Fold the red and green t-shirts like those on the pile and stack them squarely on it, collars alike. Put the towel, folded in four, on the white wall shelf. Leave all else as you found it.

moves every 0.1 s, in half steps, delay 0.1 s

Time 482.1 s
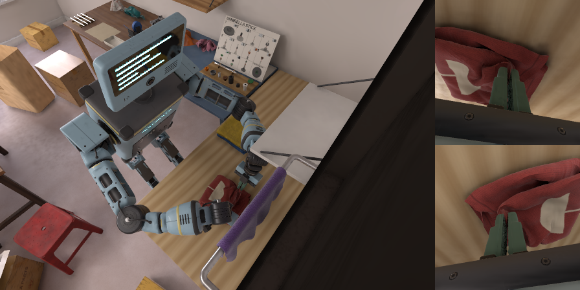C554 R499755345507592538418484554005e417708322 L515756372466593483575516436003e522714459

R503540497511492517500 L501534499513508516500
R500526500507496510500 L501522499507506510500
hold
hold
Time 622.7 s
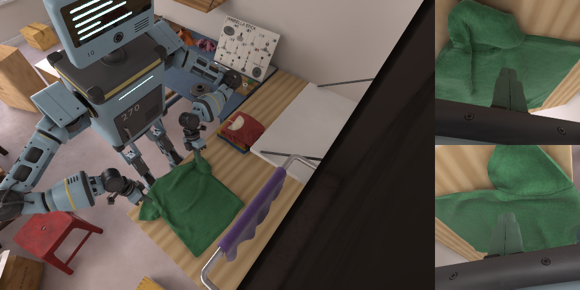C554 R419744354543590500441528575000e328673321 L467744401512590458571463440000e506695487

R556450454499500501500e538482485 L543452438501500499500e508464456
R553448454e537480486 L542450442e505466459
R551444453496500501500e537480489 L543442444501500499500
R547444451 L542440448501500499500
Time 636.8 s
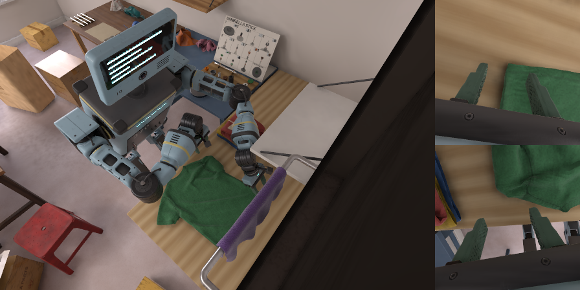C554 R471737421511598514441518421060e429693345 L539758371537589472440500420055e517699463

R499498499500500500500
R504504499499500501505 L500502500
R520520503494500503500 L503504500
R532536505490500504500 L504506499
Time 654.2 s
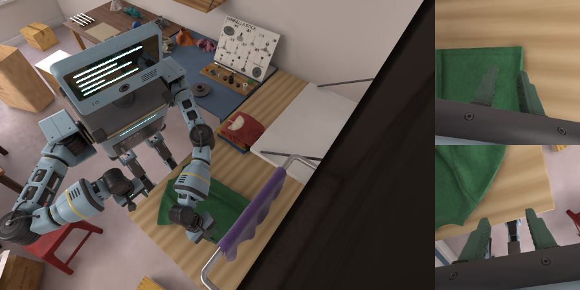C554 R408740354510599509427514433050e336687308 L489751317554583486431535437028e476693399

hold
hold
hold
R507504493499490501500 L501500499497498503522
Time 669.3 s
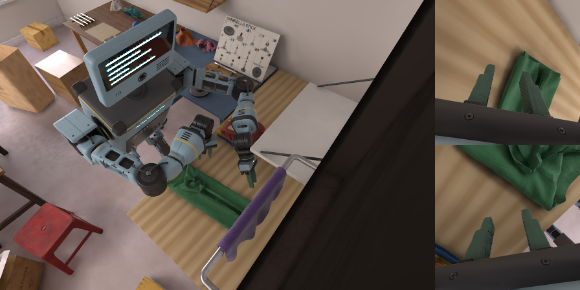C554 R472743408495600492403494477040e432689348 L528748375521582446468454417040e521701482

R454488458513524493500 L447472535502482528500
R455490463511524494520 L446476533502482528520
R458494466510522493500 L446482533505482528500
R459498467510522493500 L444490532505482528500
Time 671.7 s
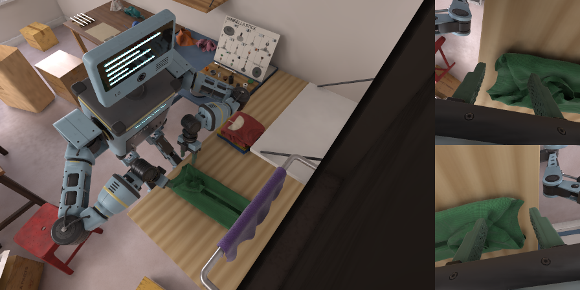C554 R429752382519595525420500560060e367704311 L451752411482595475580500440060e516714477

hold
R499514507501500499500 L494516497499500501500
R498530516503500497500 L489532494496500504500
R498538518 L487538493496500504500
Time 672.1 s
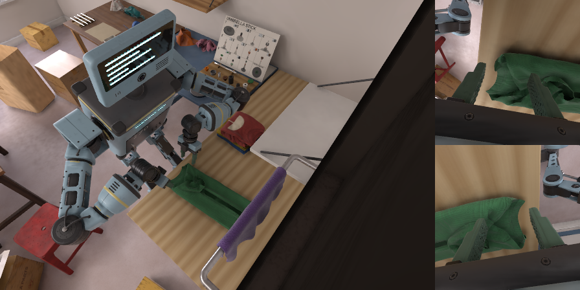C554 R429753382519595525420500560060e367705311 L451753411482595475580500440060e516715478

R497536517503500497500 L490534493497500503500
R497522508 L493522496499500501500
R499506501
hold
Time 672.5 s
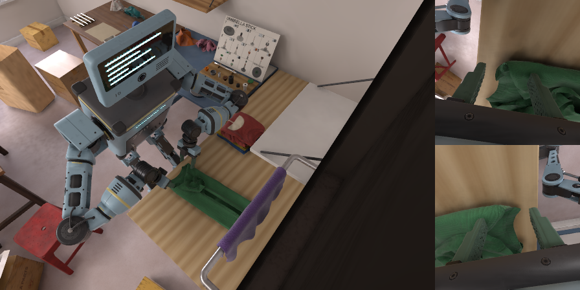C554 R429760385521594527420500560060e366710312 L449760410479594473580500440060e514720479

hold
R500502500 L500502500
R500508500 L500506500
R500512500 L500510500
R500512500 L501512501
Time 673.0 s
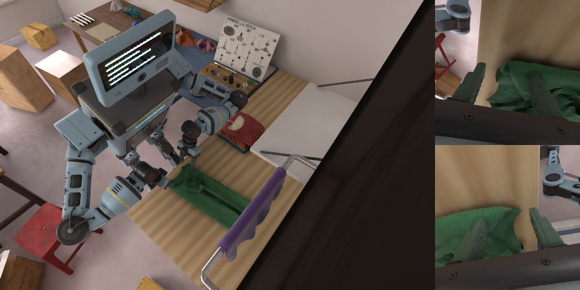C554 R429761385521594527420500560060e366710313 L449761410479594473580500440060e514721479

R500510500 L501512501
R499510501 L500510500
R500512500 L500510500
R500512500 L499510501
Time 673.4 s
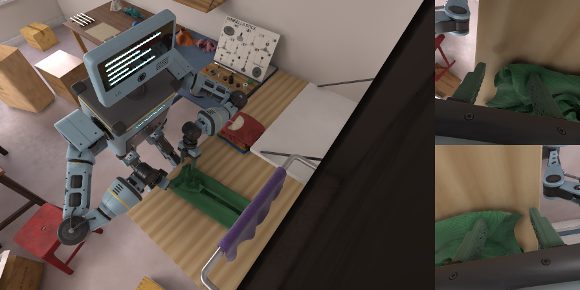C554 R428764385521594527420500560060e365711313 L449764410479594473580500440060e513722480

R500512500 L500510500
R500512500 L500510500
R500510500 L500510500
R500500500 L500500500
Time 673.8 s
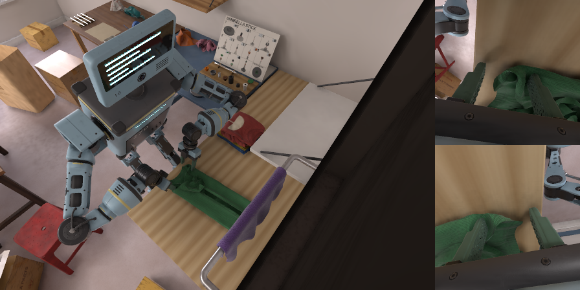C554 R429766385521594527420501560060e365713313 L449765410479594472580500440060e513723481

hold
hold
hold
hold
hold
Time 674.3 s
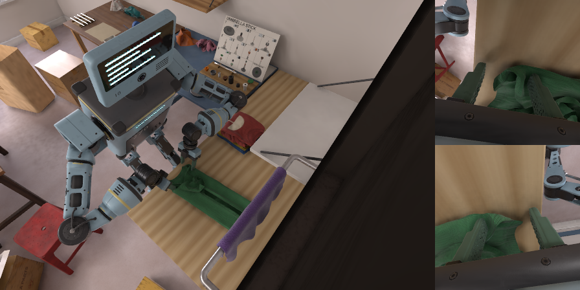C554 R429766385521594527420501560060e365713313 L449765410480594472580500440060e513723480

hold
R500502500
L499502499
R500504500 L499504499
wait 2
R501504501501500501494 L500504500501500501494
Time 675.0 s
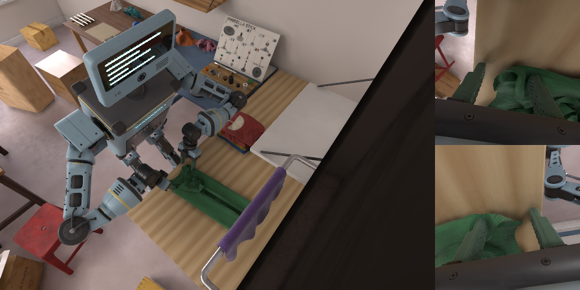C554 R429766385521594527420501560060e365713313 L449765410480594472580500440060e513723480

R503504500 L501504499
R504504499501498501489 L503504497500500500494
R503504497 L504504496
R503504497501500501490 L504504496501500501494
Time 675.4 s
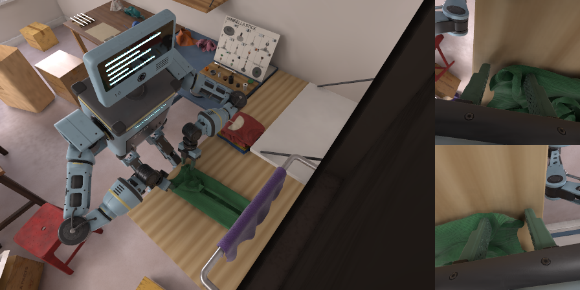C554 R429766385521594527420500560048e365713313 L449765409480594472580500440048e513723480

R504504496500500500490 L504504496
R504504496500500503497 L506504497501500501490
R506504497 L507504496500500500490
R506504497500500500492 L506504497500500500496
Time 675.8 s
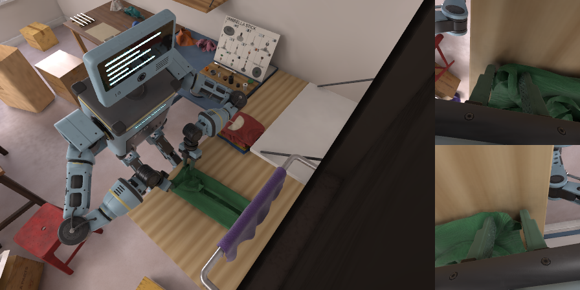C554 R430766384521594527420500560035e365712313 L450765408479594472580500440032e513722480

R506504494 L507504496
R504504496501500501495 L506504494501500501493
R506504494 L507506496
R506504494500500500494 L506504497500500500495
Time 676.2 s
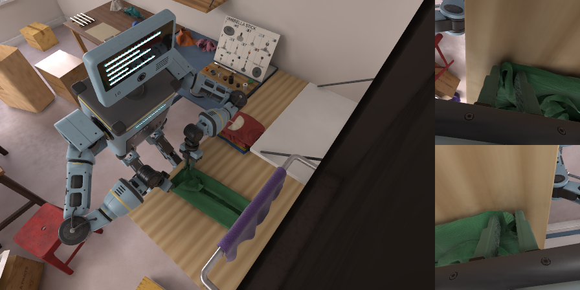C554 R431766384521594528420500560022e366712313 L451765408479594472580500440021e513722481

R506504494 L507504496
R504504496499500501494 L506506494500500500493
R506504494 L507506496
R504504496501500501497 L506504497503500500497
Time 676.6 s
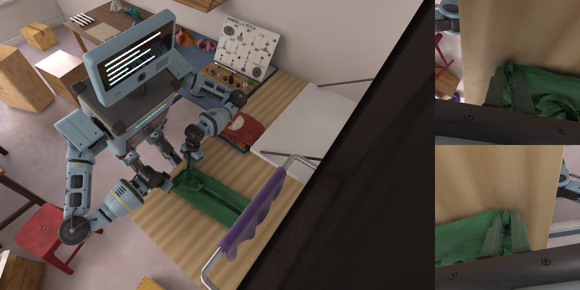C554 R432766383521594527420501560010e366712313 L452765407479594472580500440010e513722481

R506504494 L507504496
R506504494 L506506494
R506504494 L506506494
R506504494 L507504496
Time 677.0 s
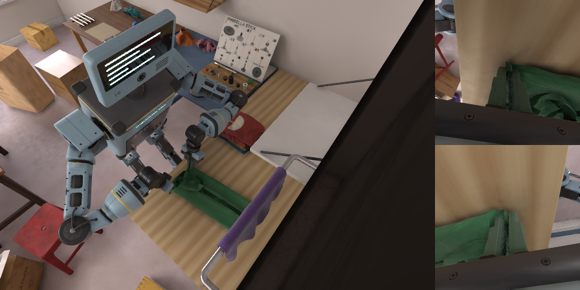C554 R433766382521594528420500560006e366712313 L453765406479594473580501440006e514722480

hold
L503506497
hold
hold
hold
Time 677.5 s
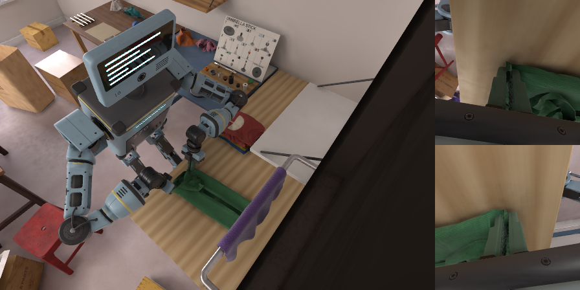C554 R434766382521594528420500560006e366712313 L453765406479594473580501440006e514721480

R504478496499504501500 L506480497499500499500
R510452493499506501500 L509454494497502497500
R511440492500504500495 L511442492497504497495
R513442490499504499500 L511444492499502496500
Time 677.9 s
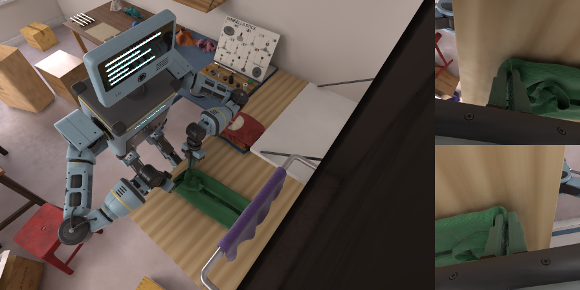C554 R435759381521594527421500562005e368710312 L455759405480594472579499439005e515719480

R520442486497504497500 L519444487497498494500
R526444483497502494500 L523444483496496496500
R531448481496500493500 L529448481496496496500
R533452479494500494500e517468495 L530452479496496496500
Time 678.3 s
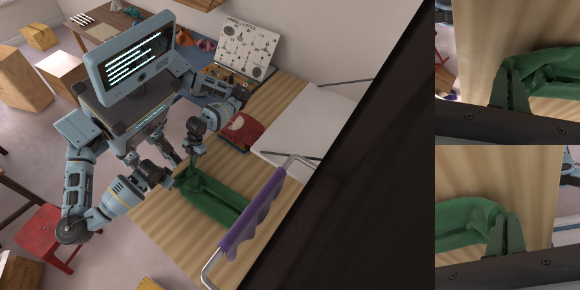C554 R439747377524594525423503563004e370704311 L459747402483594469580495440004e517712477

R536454476494500494500 L534454478496496496500
R537456475496502493500 L536454476496496493500
R538458474496502493500 L538458474494494491500
R540460469494502491500 L540460472496494493500
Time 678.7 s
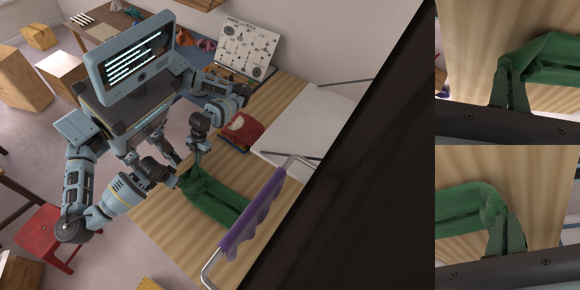C554 R447737372529593521423509563004e374698310 L466737397488593466581489443004e519706475

R544468468493502493500 L544468471494496494500
R544476468493502493500 L546476469493496493500e504478499
R547484468494502491500 L547486468494494491500e504482499
R548490467493504490500 L548490467493494490500
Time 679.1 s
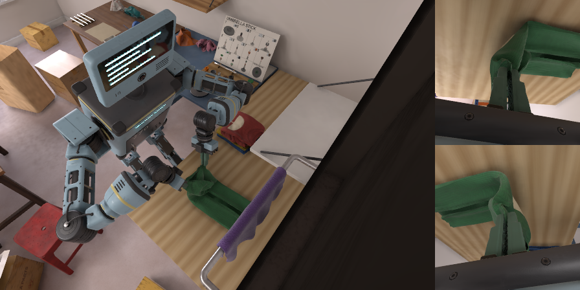C554 R457730366534593516425516564004e377694311 L476730391494592462583483446004e520701474

R551494464493504490500 L550494465493496490500
R551496464493504490500 L553496465493496490500
R550498465493504490500 L553498465493496493500
R549500464493504493500e518494504 L551500467493496493500
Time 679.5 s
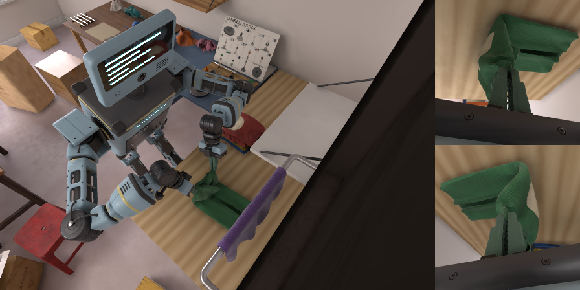C554 R468729358541591511428524565004e381694311 L487729383502591458583475450004e520699473

R547508465494504494500 L550508468494496494500
R548516467494502494500 L546516469497496494500
R547526468496500496500 L546526469497496494500
R544530468496500496500 L544530471
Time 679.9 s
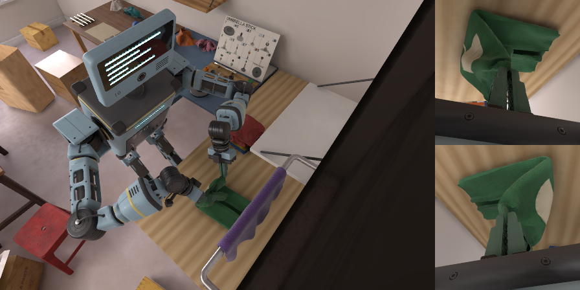C554 R479732351544589507430530565004e385694313 L497731376506589455583471453004e519699472

R543536469 L543534472496498499500
R543536469 L543536472
R541536471500498500500 L543538472500500500500
R540540472503498503500 L540540472503500503500
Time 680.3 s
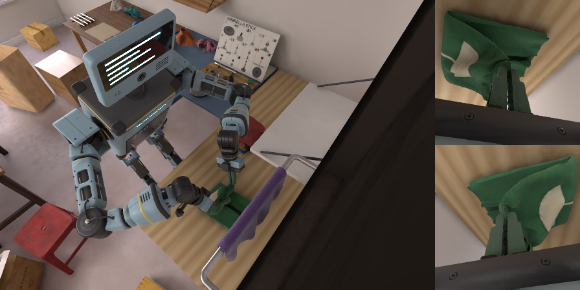C554 R488739344545589506430532564004e390698315 L507739370507588454583469454004e518703470

R537542472504498504500 L538542474504502504500
R537542472504498504500 L537542475504502504500
R534540478506498506500 L537540478504502507500
R530536479507496510500 L533536479507504510500
